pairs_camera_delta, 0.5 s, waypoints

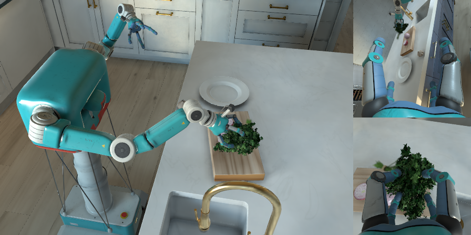R 231 62 1277, 79 40 45, -37 91 -17, 75, tips 0 -38 123, 35 0 123, 0 50 123, -42 0 123. L -174 -415 1694, 48 79 -38, -87 39 -29, 126, tips 0 73 123, 73 0 123, 0 -73 123, -73 0 123. Camera 1105, -1 -74 -67

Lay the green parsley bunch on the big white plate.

R: position x=-2 y=-6 z=-2 grip=-14 thumb thumb_x=+0 thumb_y=+3 thumb_z=-1 index index_x=-2 index_y=+0 index_z=+0 middle middle_x=+0 middle_y=-5 middle_z=+0 ring ring_x=+4 ring_y=+0 ring_z=-1 | L: position x=+0 y=+0 z=+0
